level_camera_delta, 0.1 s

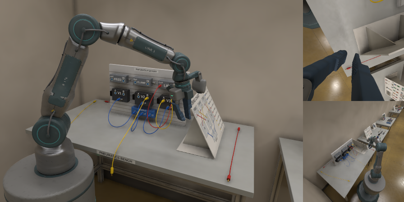R 169 372 931, 21 97 9, 82 -23 52, 20. Base. Camera 593, 1 31 95, 100 -3 0

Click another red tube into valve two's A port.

R530522468502523498500 B500500500
